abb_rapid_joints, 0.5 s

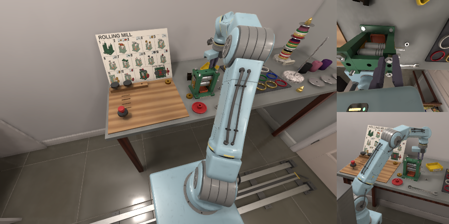R joints 27 35 4 69 -29 90 115, 596 -249 160, 1 0 -100, 27 -96 0, 16. Torso joints 375. Base. Camera 14 166 557, 61 -16 -78, -25 -97 0
MoveAbsJ [27.3,35.4,4.2,69.0,-28.9,89.8,114.9], vmax, fine, tool0;
g_MoveTo 16.0;
Set_torso [375.1];
Set_base [0.0,0.0,0.0];

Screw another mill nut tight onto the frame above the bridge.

MoveAbsJ [20.9,34.5,-7.8,70.7,-21.2,89.0,157.8], vmax, fine, tool0;
g_MoveTo 0.1;
